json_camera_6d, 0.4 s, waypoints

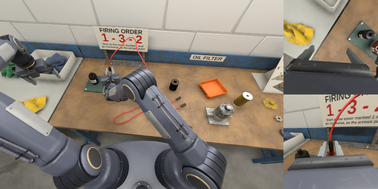R -213 -166 793, -23 -76 61, 97 -19 13, 25. L -516 -83 644, -6 43 90, 92 -33 22, 110. Base. Head 0 56. Camera 700, 0 -55 -83
{"right": {"position": [-0.213, -0.166, 0.793], "rotation": [-0.010, -0.621, -0.783, 0.973, -0.186, 0.135], "gripper": 0.025}, "left": {"position": [-0.516, -0.083, 0.644], "rotation": [-0.394, -0.839, 0.376, 0.917, -0.332, 0.222], "gripper": 0.110}, "base": [0.000, 0.000, 0.000], "head": [0.001, 0.984]}

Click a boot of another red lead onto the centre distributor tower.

{"right": {"position": [-0.181, -0.093, 0.699], "rotation": [-0.023, -0.902, -0.431, 0.997, -0.052, 0.055], "gripper": 0.025}, "left": {"position": [-0.516, -0.083, 0.643], "rotation": [-0.394, -0.839, 0.376, 0.917, -0.331, 0.222], "gripper": 0.110}, "base": [0.000, 0.000, 0.000], "head": [0.002, 0.983]}
